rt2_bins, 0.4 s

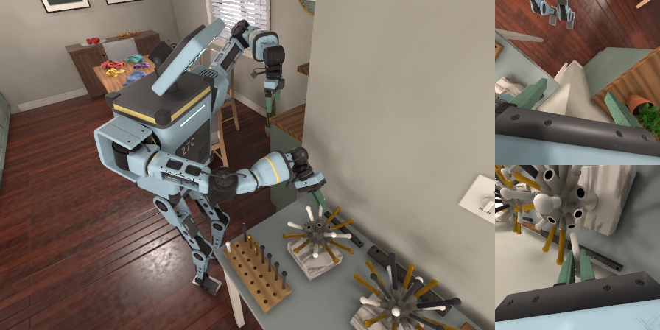R 640 -18 982, 60 -31 -74, -73 17 -67, 11. L 340 291 1216, 0 0 -100, 0 100 0, 110. Base. Camera 678 -714 1742, -34 69 -64, 92 39 -6

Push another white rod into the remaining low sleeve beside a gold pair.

0 130 118 124 128 128 128 255 128 128 128 128 128 128 0 128 128 128
